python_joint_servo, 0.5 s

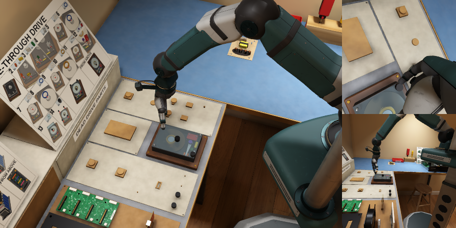R joints -42 55 89 36 56, 431 386 86, -58 15 -80, 78 -19 -60, 49, tips 15 3 124, 15 91 125, 6 44 74. Torso joints 740. Base. Camera -340 606 1145, 59 -19 -79, -31 -95 0
arm.servo_j([-0.737, 0.954, 1.557, 0.623, 0.975])
arm.gripper.move(0.049)
arm.move_thumb(0.015, 0.003, 0.124)
arm.move_index(0.015, 0.091, 0.125)
arm.move_middle(0.006, 0.044, 0.074)
torso.move(0.740)
base.move(0.000, 0.000, 0.000)

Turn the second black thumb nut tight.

arm.servo_j([-0.770, 0.928, 1.619, 0.596, 2.172])
arm.gripper.move(0.045)
arm.move_index(0.014, 0.083, 0.125)
